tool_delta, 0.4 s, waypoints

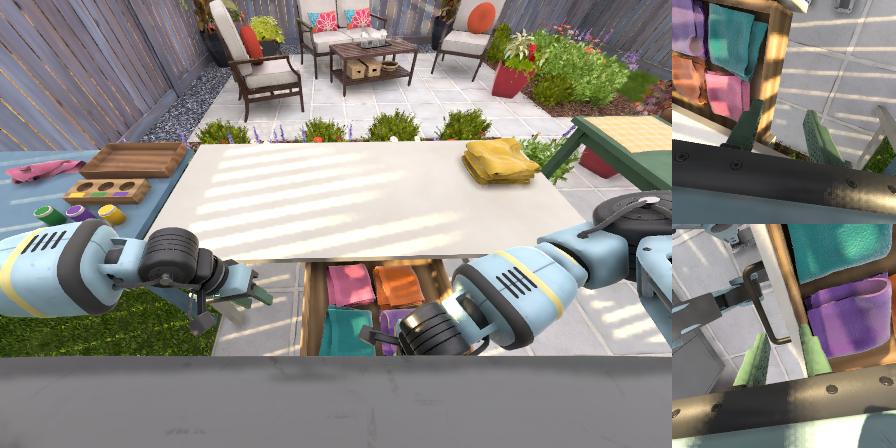R 134 557 61, -1 100 -8, 7 8 99, 33. L -174 499 180, 38 93 1, -93 38 0, 46. Base. Head 0 52. Camera 1362, 0 78 62, 100 0 0

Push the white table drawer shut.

R520461530495500490500 L500500501500500500500 E501500
